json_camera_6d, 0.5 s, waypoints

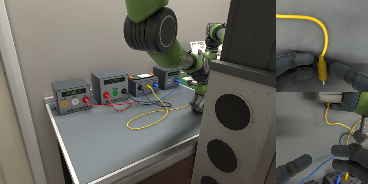R 306 -70 918, -44 90 -2, -54 -28 -80, 26, tips 0 -22 129, 12 21 130, -12 21 130. L 293 81 846, 3 91 41, 80 -26 53, 22, tips 0 19 129, 12 -19 130, -12 -19 130. Base. Camera 392, 1 -93 -38
{"right": {"position": [0.306, -0.070, 0.918], "rotation": [0.720, 0.338, -0.606, -0.536, -0.283, -0.795], "gripper": 0.026, "thumb": [0.000, -0.022, 0.129], "index": [0.012, 0.021, 0.130], "middle": [-0.012, 0.021, 0.130]}, "left": {"position": [0.293, 0.081, 0.846], "rotation": [-0.593, -0.312, 0.742, 0.805, -0.263, 0.533], "gripper": 0.022, "thumb": [0.000, 0.019, 0.129], "index": [0.012, -0.019, 0.130], "middle": [-0.012, -0.019, 0.130]}, "base": [0.000, 0.000, 0.000]}

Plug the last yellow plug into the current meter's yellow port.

{"right": {"position": [0.306, -0.070, 0.918], "rotation": [0.720, 0.338, -0.606, -0.536, -0.283, -0.795], "gripper": 0.027, "thumb": [0.000, -0.023, 0.129], "index": [0.012, 0.020, 0.131], "middle": [-0.012, 0.021, 0.130]}, "left": {"position": [0.293, 0.084, 0.847], "rotation": [-0.593, -0.312, 0.742, 0.804, -0.264, 0.532], "gripper": 0.005, "thumb": [0.000, 0.011, 0.129], "index": [0.012, -0.011, 0.130], "middle": [-0.012, -0.010, 0.130]}, "base": [0.000, 0.000, 0.000]}
